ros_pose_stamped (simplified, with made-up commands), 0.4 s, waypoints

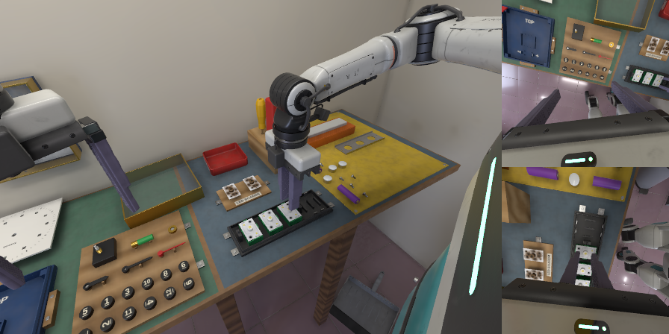R 391 -197 64, 0 0 -100, -93 37 0, 28. L 478 156 243, 0 0 -100, 0 -100 0, 128. Base. Camera 179 126 474, 56 -55 -62, -74 -66 -9
right_pose: {position: {x: 0.3909, y: -0.1970, z: 0.0642}, orientation: {x: 0.562, y: -0.827, z: -0.002, w: 0.001}}
right_gripper: {position: 0.0277}
left_pose: {position: {x: 0.4779, y: 0.1562, z: 0.2430}, orientation: {x: -1.000, y: -0.001, z: 0.000, w: 0.000}}
left_gripper: {position: 0.1280}
base: {forward: 0.0000, left: 0.0000, turn_left: 0.000}

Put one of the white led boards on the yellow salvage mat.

right_pose: {position: {x: 0.3905, y: -0.1972, z: 0.0362}, orientation: {x: 0.560, y: -0.828, z: -0.003, w: 0.001}}
left_pose: {position: {x: 0.4779, y: 0.1562, z: 0.2433}, orientation: {x: -1.000, y: -0.001, z: 0.000, w: 0.000}}
